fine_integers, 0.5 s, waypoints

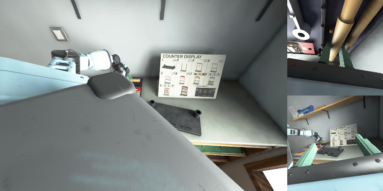R 362 -366 293, 40 90 18, 91 -40 -1, 101. L 433 643 38, 42 -24 -88, 68 73 12, 23. Base. Head 50 47. Camera 86 61 575, 43 52 -74, 77 -64 0
36182,-36558,29348,-13429,-8684,-16128,10100,43325,64336,3793,10063,24450,-903,2293,0,0,0,8738,8273

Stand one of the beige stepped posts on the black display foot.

36172,-36581,29345,-13427,-8683,-16130,10100,44040,61962,8763,12513,23265,843,43,-2,-2,-1,8716,8271
